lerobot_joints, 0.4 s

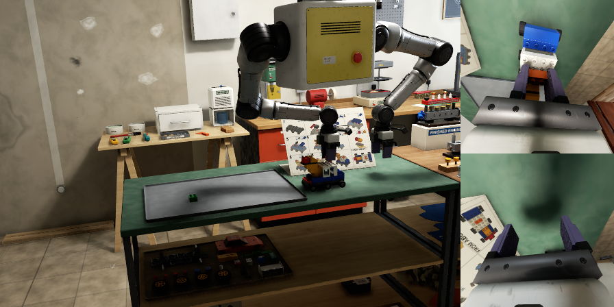R joints 18 82 -91 125 24 -46 -6, 140 -400 923, 0 0 -100, -98 18 0, 76. L joints 50 -9 -117 103 48 -84 24, 149 -129 948, 0 0 -100, -98 18 0, 31. Torso joints 564. Camera -1247 892 1436, 89 -37 -26, -40 -92 -6
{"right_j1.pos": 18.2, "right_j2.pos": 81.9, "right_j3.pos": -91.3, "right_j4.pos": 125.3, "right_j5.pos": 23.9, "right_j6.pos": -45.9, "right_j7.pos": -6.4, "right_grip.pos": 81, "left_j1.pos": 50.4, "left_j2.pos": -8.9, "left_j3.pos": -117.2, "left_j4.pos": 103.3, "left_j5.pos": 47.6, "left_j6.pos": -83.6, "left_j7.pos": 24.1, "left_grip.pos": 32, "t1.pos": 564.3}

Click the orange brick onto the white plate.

{"right_j1.pos": 18.2, "right_j2.pos": 82.0, "right_j3.pos": -91.3, "right_j4.pos": 125.3, "right_j5.pos": 23.8, "right_j6.pos": -45.9, "right_j7.pos": -6.4, "right_grip.pos": 81, "left_j1.pos": 50.1, "left_j2.pos": -9.1, "left_j3.pos": -117.5, "left_j4.pos": 102.7, "left_j5.pos": 47.2, "left_j6.pos": -83.2, "left_j7.pos": 23.7, "left_grip.pos": 0, "t1.pos": 564.3}
